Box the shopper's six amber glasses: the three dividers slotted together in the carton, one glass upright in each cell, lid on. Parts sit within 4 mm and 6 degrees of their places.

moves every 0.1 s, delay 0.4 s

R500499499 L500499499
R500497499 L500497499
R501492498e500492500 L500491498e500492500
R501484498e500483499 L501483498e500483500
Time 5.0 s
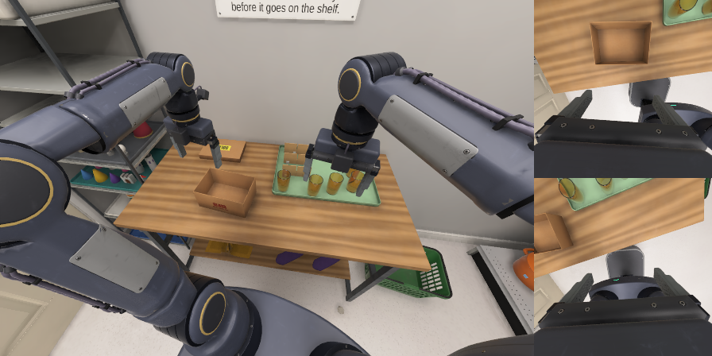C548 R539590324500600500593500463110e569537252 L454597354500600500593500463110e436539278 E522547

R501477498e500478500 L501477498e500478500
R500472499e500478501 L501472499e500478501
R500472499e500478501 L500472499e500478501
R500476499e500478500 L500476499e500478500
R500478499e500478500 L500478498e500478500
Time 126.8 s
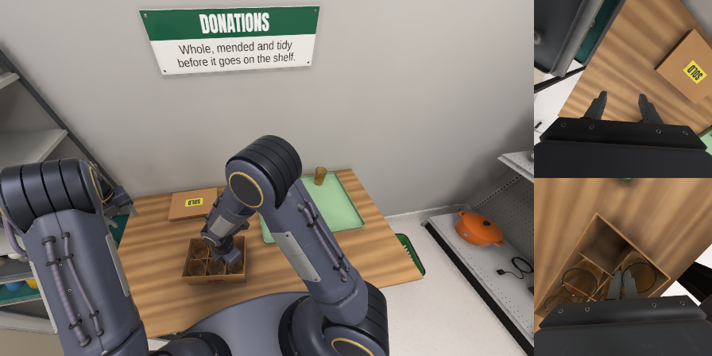C548 R469684314502600499574498433005e501556301 L376657341500600500574500568057e425559294 E485547

hold
hold
hold
R501487500
R502474500
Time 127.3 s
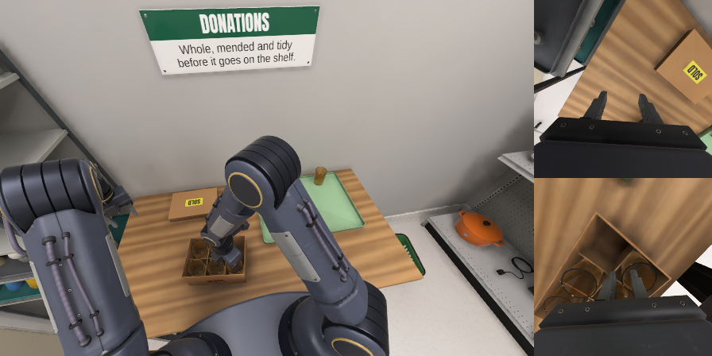C548 R469685314502600499574497433026e501556301 L376657341500600500574500568057e425559294 E485547

R504463503500498501500e529480495
R509461508500495500500e535480498
R519471518500490500500
R527484527500485500500
R533496532500482500500
R533500533500481500500
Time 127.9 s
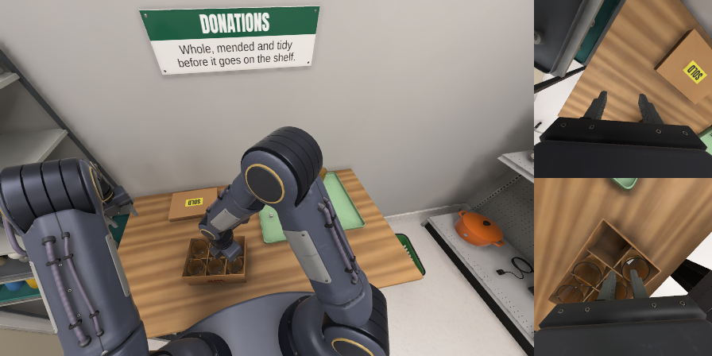C548 R470671316502600499576498436026e511549299 L376657341500600500574500568057e425559294 E485547

R534502533500480500500
R534502534500480500500
R534502533500481499500
R533502533501481499500
R532501533501480500500
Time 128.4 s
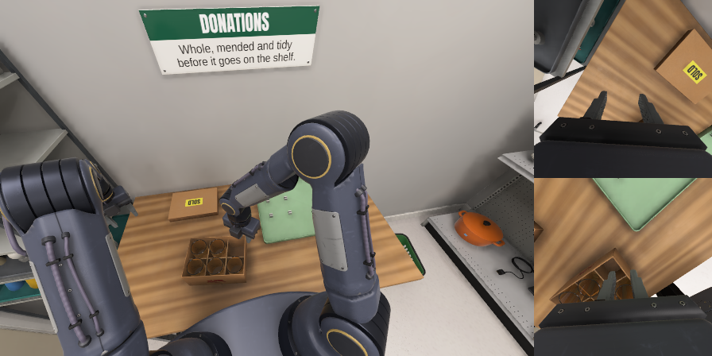C548 R486668332502600499593498462026e527548308 L376657341500600500574500568057e425559294 E485547

R533501534500480500500
R533502534500481500500
R533502533500481500500
R533502533500481500500
R532502533501480500500
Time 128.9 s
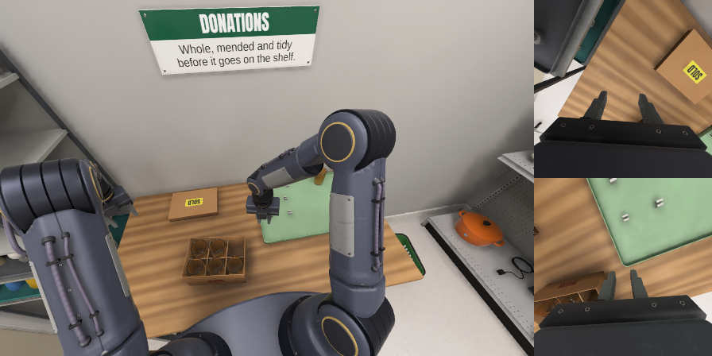C548 R503669350502600500600498497026e540551316 L376657341500600500574500568057e425559294 E485547

R533502533501480500500
R533501533500480500500
R533501534500481500500
R532502533501481500500
R533502533501480500500
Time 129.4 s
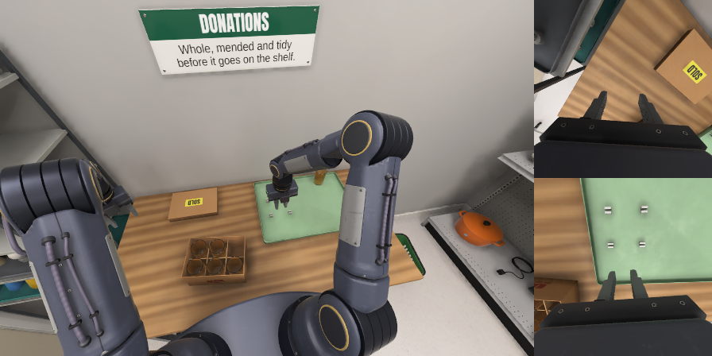C548 R521670370502600501594498535026e552557322 L376657341500600500574500568057e425559294 E485547

R533502533500480499500
R533502533500480499500
R532501533501481500500
R533501534501480500500
R532502533500480500500
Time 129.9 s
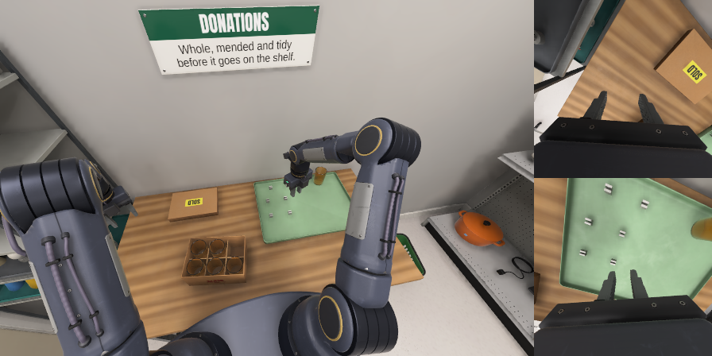C548 R538672387502600501576498565026e562565328 L375657341500600500574500568057e425559294 E485547

R532502533500481500500
R531501533501481500500
R530501531501481500500
R527501528501483500500
R524501524500486499500
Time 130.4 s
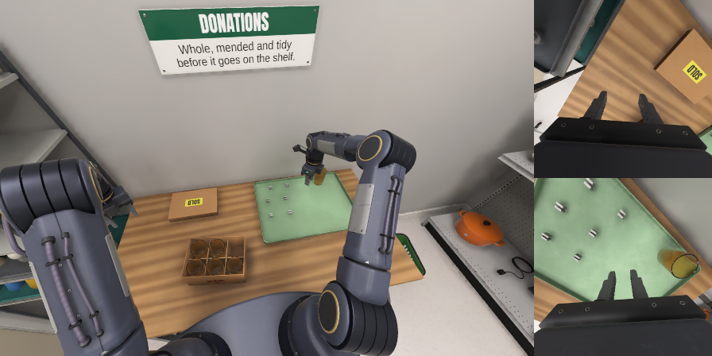C548 R553673403501600502552498585026e569578334 L375657341500600500574500568057e425559294 E485547

R518500519500489499500
R514500514501491500500
R510500509501494500500
R506499504
hold
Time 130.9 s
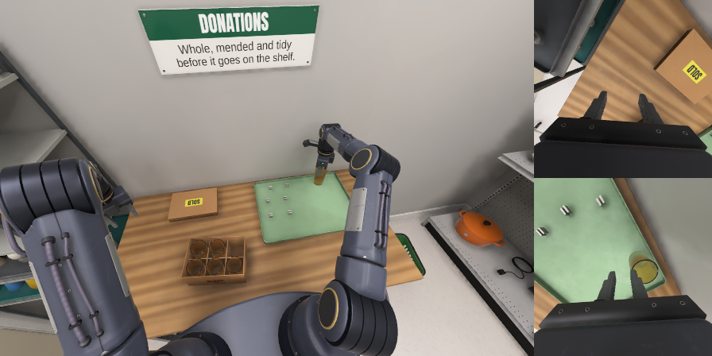C548 R566674418501600502526498596026e570593341 L375657341500600500574500568057e424559293 E485547

hold
hold
hold
hold
hold
R498499498
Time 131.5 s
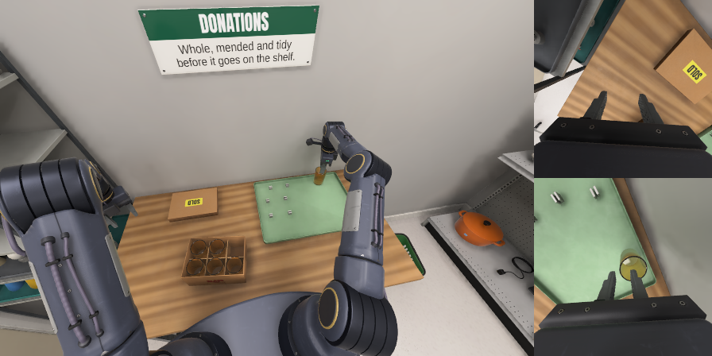C548 R569674420501600502521498598026e569597342 L375657341500600500574500568057e425559293 E485547

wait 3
R500506498
R500514497
R501519496
R501518497
R500515497
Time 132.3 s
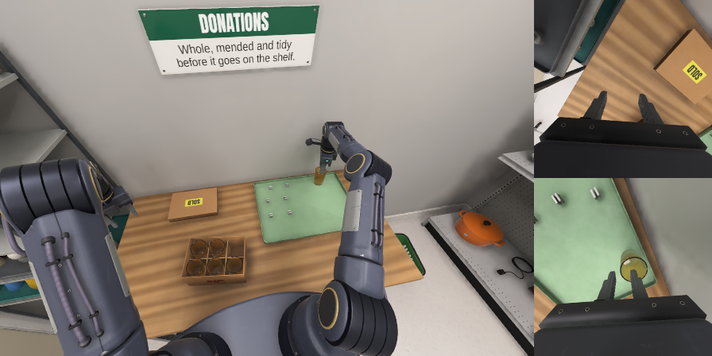C548 R569675420501600503521497598026e569597342 L375657341500600500574500568057e425559293 E485547

R500511498
R500505498
hold
hold
R500499499500500500474
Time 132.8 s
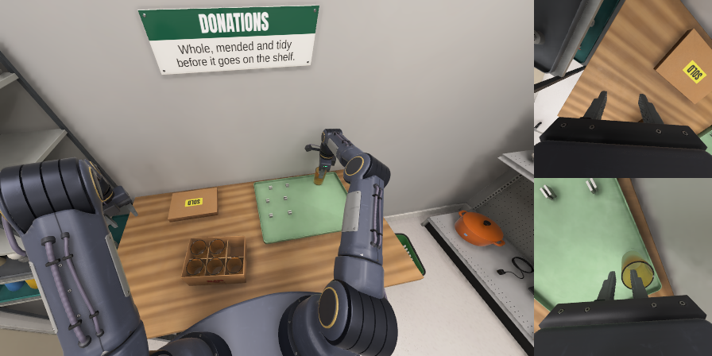C548 R569683419501600502521498598026e570600343 L375657341500600500574500568057e425559293 E485547

hold
hold
hold
hold
hold
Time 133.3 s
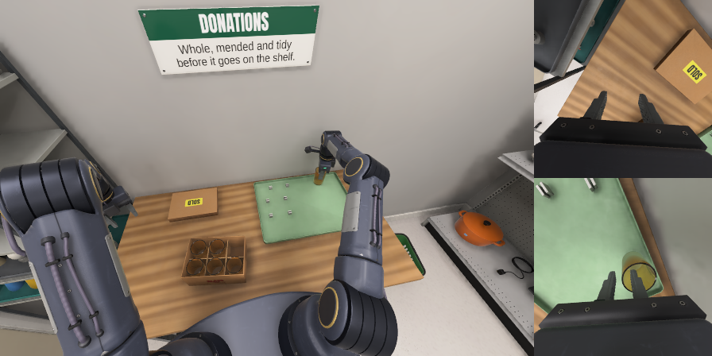C548 R569684419501600502521498598026e570601343 L375657341500600500573500568057e425559293 E485547

hold
hold
hold
hold
R500487498
R499474498
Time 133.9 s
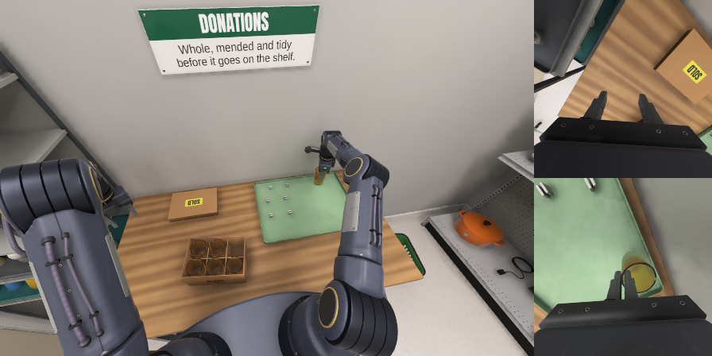C548 R569684419501600502521498598005e570601343 L375657341500600500574500568057e425559293 E485547

R499458499
R498449497
R493446492e502472490
R486450485500502500500
R475462475500504500500
R466476467500505500500
R461490462500505500500
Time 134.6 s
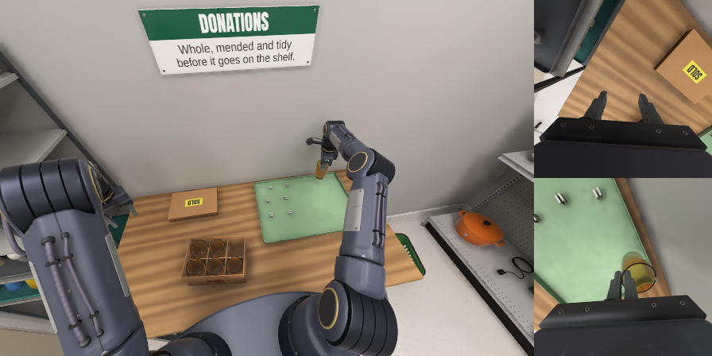C548 R569667419501600502521498598005e570589340 L375657341500600500574500568057e425559293 E485547

R459497460500506500500
R458500459500506501500
R460501460500506501500
R459501459500506500500
R460501460499506500500
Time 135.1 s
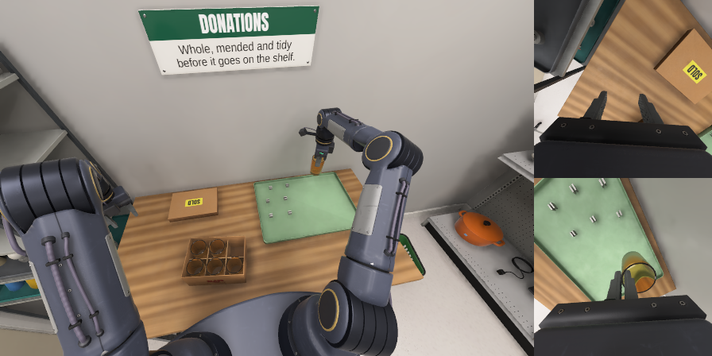C548 R553653404501600503529497596005e570569328 L375657341500600500574500568057e424559294 E485547

R460500461499506500500
R460500460500506500500
R459500460500506500500
R460500461500506501500
R459501460500506501500
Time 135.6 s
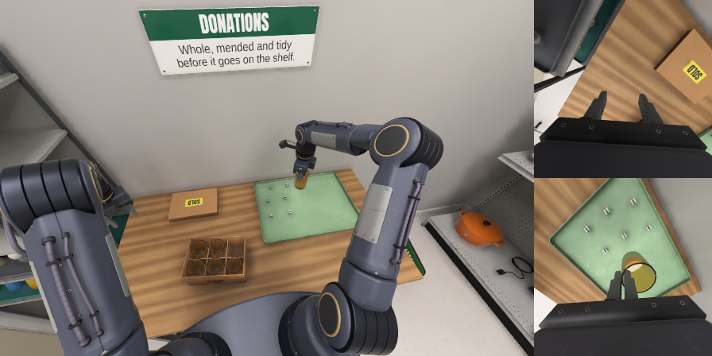C548 R532654384501600502539497592005e565559321 L375657341500600500573500568057e425559294 E485547

R460501460500506500500
R460501460500506500500
R459501460500506500500
R460500460500506500500e480497499
R460500460499506500500e478499499
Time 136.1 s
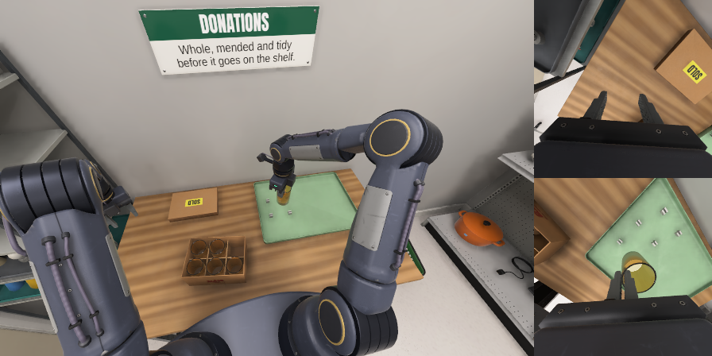C548 R511655364501600503549497587005e556552316 L376657341500600500574500568057e425559294 E485547

R461501461499506501500e475499498
R460501460500506501500e471498497
R464500464500506500500
R466500467500505500500
R471501472500504500500
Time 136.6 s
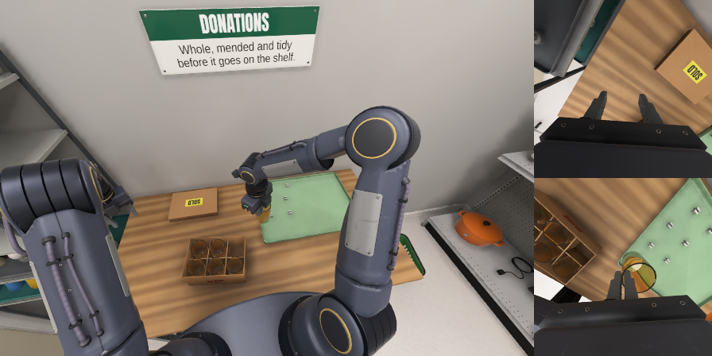C548 R490656344502600502558497581005e544550314 L376657341500600500574500568057e425559294 E485547

R476500476500503501500
R483499482500503501500
R489499487
R495500493500501500500
hold
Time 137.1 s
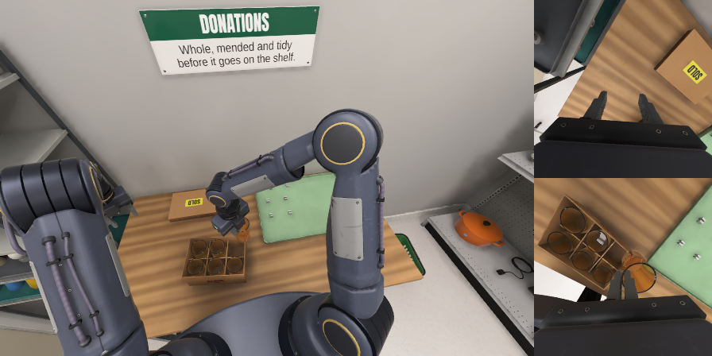C548 R472657326502600502566497576005e531550312 L376658341500600500574500568057e425559294 E485547

R501499499
hold
hold
hold
hold
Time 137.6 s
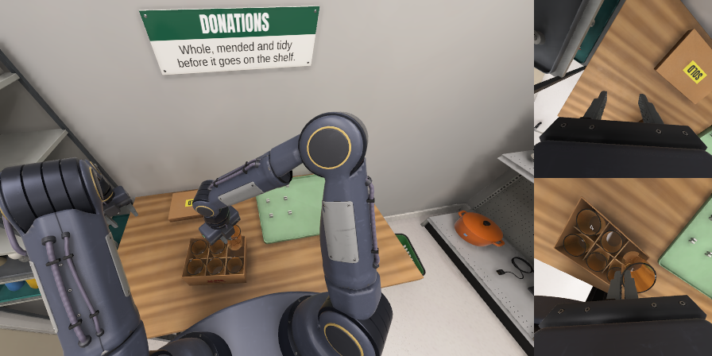C548 R468657322502600502567498574005e528550311 L376658341500600500574500568057e425559294 E485547

hold
hold
R502499500
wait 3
R501510499
R501521499
R501530499
R501533499
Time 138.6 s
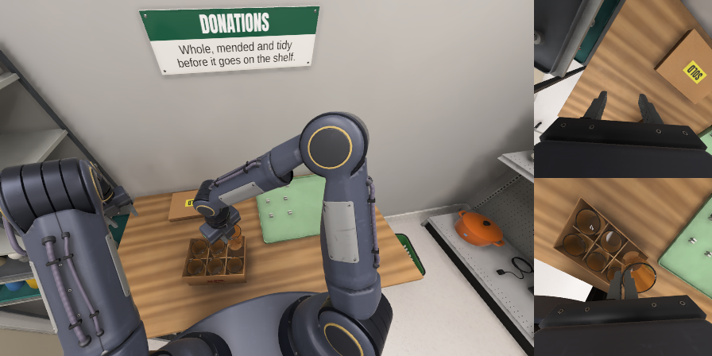C548 R469657323502600502567498574005e529550311 L376658341500600500574500568057e425559294 E485547

R501535499
R501534499
R500529499
R501523499
R501516499
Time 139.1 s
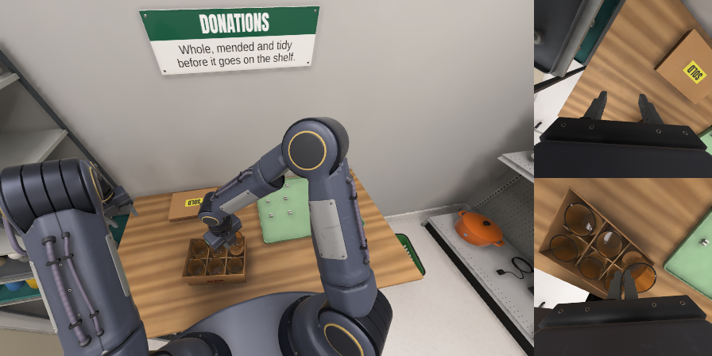C548 R469672322502600502567498574005e521556316 L376658341500600500574500568057e425559294 E485547

R501511499
R501505499
R501502500500500500521
hold
hold
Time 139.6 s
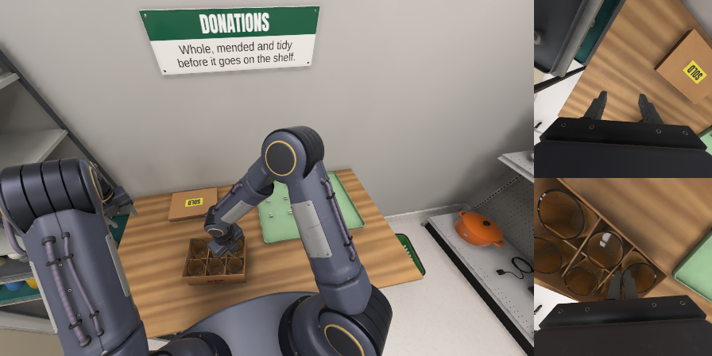C548 R469684322502600502567498574005e513561318 L376658341500600500574500568057e425559294 E485547

hold
hold
hold
hold
hold
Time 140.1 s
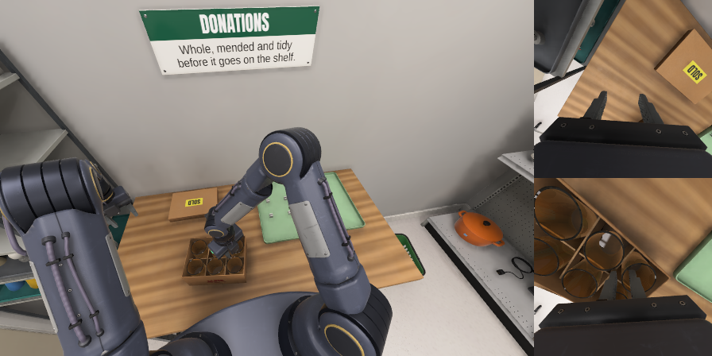C548 R469684322502600501567498574026e513562319 L376658341500600500574500568057e425559294 E485547

R501488499 L503502511502499500500
R501475499 L506506525504498500500
R499463502e523484494 L509510540505496501500
R497458507500500500531e525485495 L511513551507494501500
R491466520500499500500e517496502 L512514557508494500500
R484481533500497500500 L510514557509494500500
R480498542500497500500 L510514556509494501500
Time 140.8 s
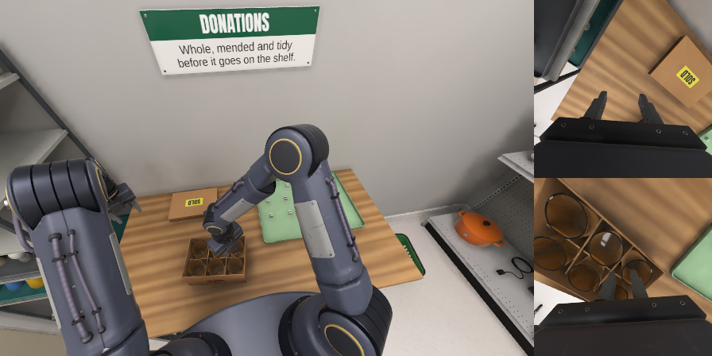C548 R468676323502600502567498574026e518557317 L377660351500600505571497570057e425563298 E485547

R478505547500497501500 L510514557509494501500
R478509548500497501500 L511515557509494501500
R477509549500496501500 L510516555509494501500
R478509547500496500500 L508521543507495501500
R478510547500497500500 L506526530505496501500
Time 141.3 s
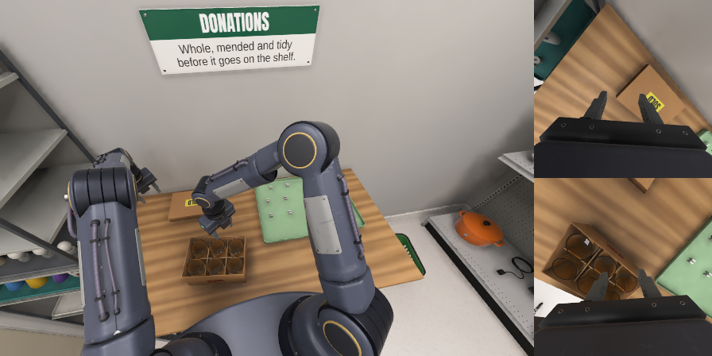C548 R460667340501600501564498577057e520562322 L382667380498598519563487576057e426580310 E485547

R478511545500497501500 L503529516503498501500
R480513542500497501500 L502528507
R485519533 L501524501501500500500
R490525521501499501500 L501517499501500500500
R495527511501499501500 L500508498
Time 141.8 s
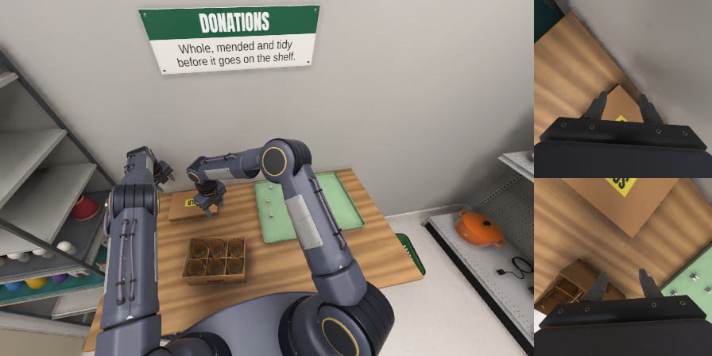C548 R448673364501600500559500581057e510580331 L386680400495596528558480579057e425601317 E485547

R498525504 L501501498
R500521501
R501515499
R501508499
hold
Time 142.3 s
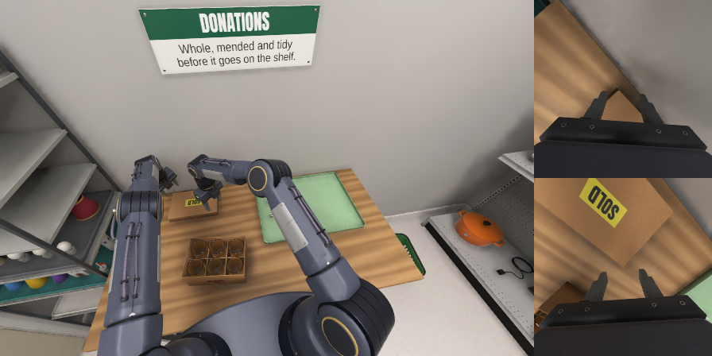C548 R443685375500600500557500582057e503596334 L386688401495596529558479579057e424606317 E485547

hold
hold
hold
hold
hold
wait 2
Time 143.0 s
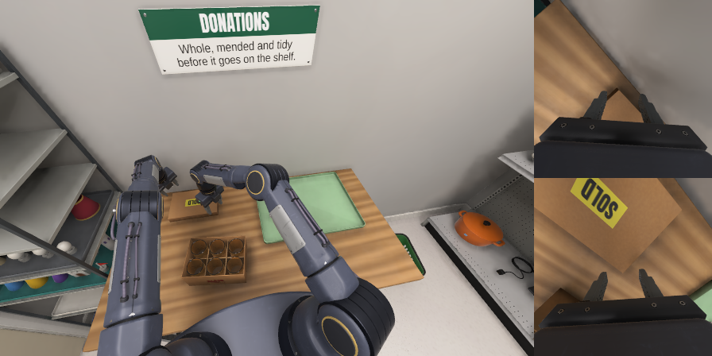C548 R443690375500600500557500582057e502599334 L386688401495596529558479579057e424606317 E485547

L502499498
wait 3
R501507500 L501507499
R501516500 L501515499
R502521499 L501521498
R501520499500500500487 L501519499500500500487
R501516499 L501516498
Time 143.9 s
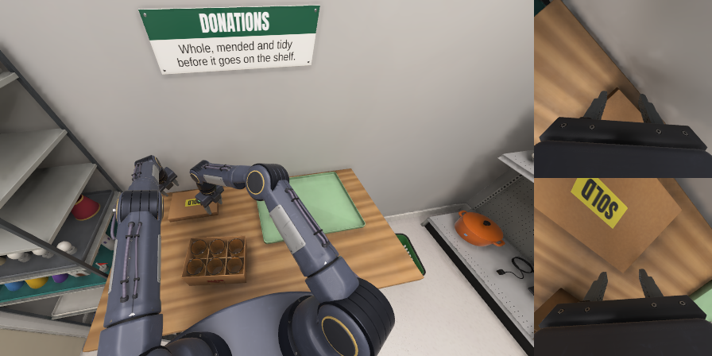C548 R443690375500600500557500582057e502599335 L386688401495596529558479579057e424606318 E485547

R501513499 L501513498
R501506499
R502502499 L501501499
hold
L501499498
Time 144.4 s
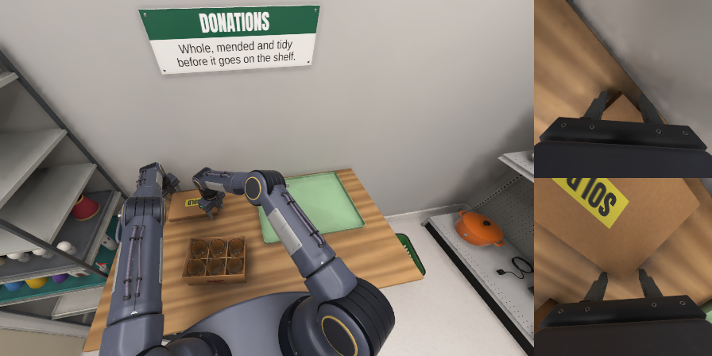C548 R443700375500600500557500582044e501606335 L386699400495596528558480579044e423614318 E485547

hold
hold
R501499499500500500497 L501499499500500500497
hold
L501499498
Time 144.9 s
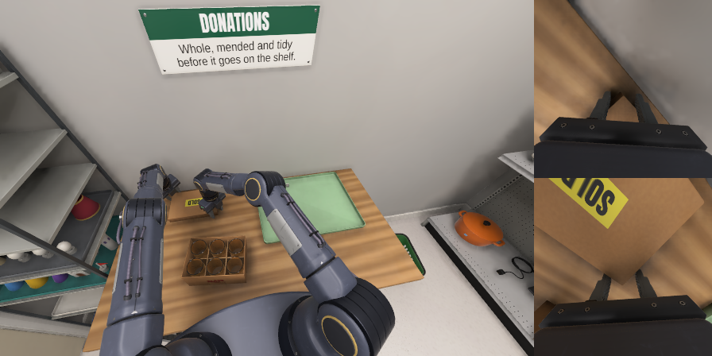C548 R443701375500600500557500582044e501606335 L386699400495596529558480579044e423614318 E485547

L502498498501500500497
R501499499500500500497
L502499499500500500497
R500499499500500500497 L502499499
hold
L502499498500500500497
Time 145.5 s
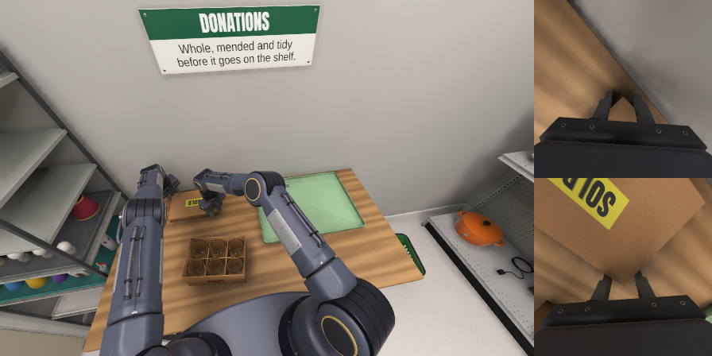C548 R443701375500600500557500582039e501606335 L386699400495595529558479579038e423613318 E485547

hold
hold
R500487499 L502488498
R499475499 L503475499
R499466499501501501500e506482500 L503465500500501500500e505482500
R499463498 L504464499500502500497
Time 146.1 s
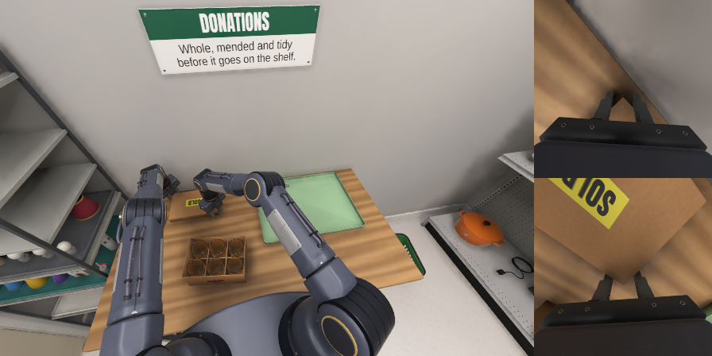C548 R443701375501600500557500582038e500606335 L386699401494595529558479579035e423614318 E485547

R500463497500501501497 L504464498
R500463495500501500500 L505464496499501499500
R502463491500501500500 L507464493499501499500
R506465485500501501500 L511466488500502500500
R511471477500502501500 L516471479500502500500
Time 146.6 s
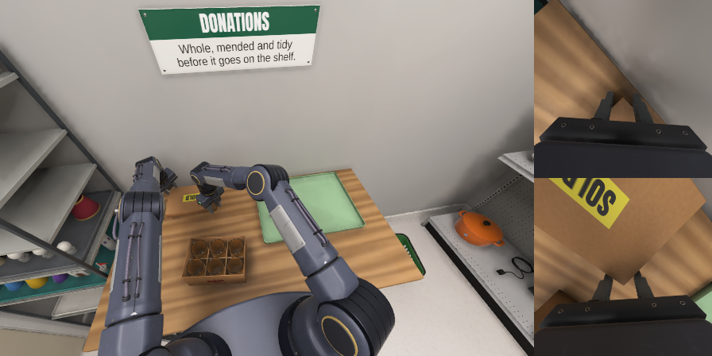C548 R443686375500600500558500581038e504596334 L386684401495595530559479578035e425603317 E485547

R516477469 L521477471
R520485462500502500500 L525486464499502499500
R522492458500502500500 L528493460e521460482
R523497456500502500500 L529499459499502499500
R523499457e518475489 L529500459500502500500
